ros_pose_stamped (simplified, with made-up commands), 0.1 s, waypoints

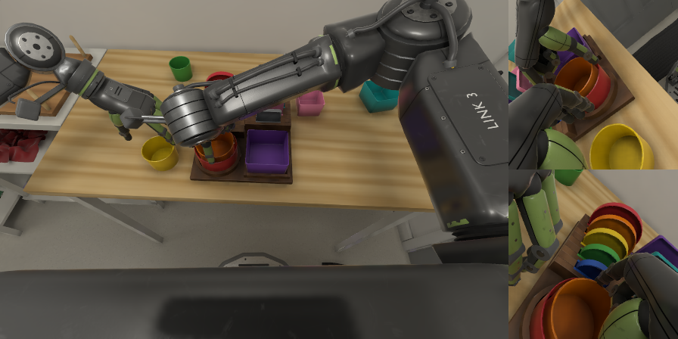R 403 92 86, 1 0 -100, 100 -6 1, 60, tips 15 -4 125, 15 97 126, 6 45 63, -10 43 56, -22 42 51. L 405 237 98, 0 -1 -100, 9 100 -1, 93, tips 15 7 124, 21 -102 125, 4 -101 125, -12 -102 121, -28 -101 104. Base. Head -1 61. Camera 89 2 508, 49 -1 -87, -1 -100 0
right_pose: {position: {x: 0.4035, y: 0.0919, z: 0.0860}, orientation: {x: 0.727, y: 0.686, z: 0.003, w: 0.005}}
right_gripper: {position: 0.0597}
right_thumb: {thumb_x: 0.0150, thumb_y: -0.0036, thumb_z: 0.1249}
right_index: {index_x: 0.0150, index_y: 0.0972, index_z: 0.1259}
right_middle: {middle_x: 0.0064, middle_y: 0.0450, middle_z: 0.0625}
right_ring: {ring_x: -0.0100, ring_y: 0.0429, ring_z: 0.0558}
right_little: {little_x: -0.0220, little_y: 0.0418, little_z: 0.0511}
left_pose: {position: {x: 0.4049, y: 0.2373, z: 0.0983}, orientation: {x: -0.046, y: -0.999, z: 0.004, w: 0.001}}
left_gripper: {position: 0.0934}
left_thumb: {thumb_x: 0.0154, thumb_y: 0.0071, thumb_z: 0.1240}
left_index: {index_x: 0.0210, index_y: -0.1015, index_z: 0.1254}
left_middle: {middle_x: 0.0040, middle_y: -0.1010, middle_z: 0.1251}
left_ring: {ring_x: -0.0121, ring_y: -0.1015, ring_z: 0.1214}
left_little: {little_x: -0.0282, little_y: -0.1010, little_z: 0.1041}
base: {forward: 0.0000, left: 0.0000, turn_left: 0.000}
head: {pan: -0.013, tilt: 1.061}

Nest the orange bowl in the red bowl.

right_pose: {position: {x: 0.4037, y: 0.0916, z: 0.0816}, orientation: {x: 0.729, y: 0.685, z: 0.001, w: 0.008}}
right_gripper: {position: 0.0464}
right_thumb: {thumb_x: 0.0150, thumb_y: -0.0047, thumb_z: 0.1249}
right_index: {index_x: 0.0149, index_y: 0.0984, index_z: 0.1259}
right_middle: {middle_x: 0.0064, middle_y: 0.0445, middle_z: 0.0627}
right_ring: {ring_x: -0.0103, ring_y: 0.0424, ring_z: 0.0559}
right_little: {little_x: -0.0216, little_y: 0.0419, little_z: 0.0512}
left_pose: {position: {x: 0.4048, y: 0.2371, z: 0.0987}, orientation: {x: -0.046, y: -0.999, z: 0.006, w: 0.005}}
left_gripper: {position: 0.0930}
left_thumb: {thumb_x: 0.0153, thumb_y: 0.0072, thumb_z: 0.1240}
left_index: {index_x: 0.0213, index_y: -0.1017, index_z: 0.1256}
left_middle: {middle_x: 0.0040, middle_y: -0.1010, middle_z: 0.1250}
left_ring: {ring_x: -0.0122, ring_y: -0.1025, ring_z: 0.1216}
left_little: {little_x: -0.0283, little_y: -0.1013, little_z: 0.1045}
base: {forward: 0.0001, left: 0.0000, turn_left: 0.000}
head: {pan: -0.011, tilt: 1.060}
